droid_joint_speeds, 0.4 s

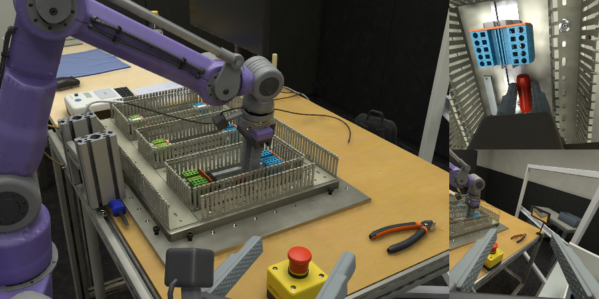R joints 14 11 107 88 91 72, 487 -63 297, 23 97 -7, 96 -22 17, 80. L joints 39 14 115 -4 85 6, 313 501 48, -11 12 -99, 69 -71 -16, 20. Torso joints 284. Camera 520 -428 593, -24 86 -45, 96 27 0

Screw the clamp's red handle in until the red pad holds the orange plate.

[0.00, 0.00, 0.00, 0.00, 0.00, 0.00, 0.00, 0.49, 0.05, 0.09, 1.01, 0.09, -0.56, 0.82, 0.000]
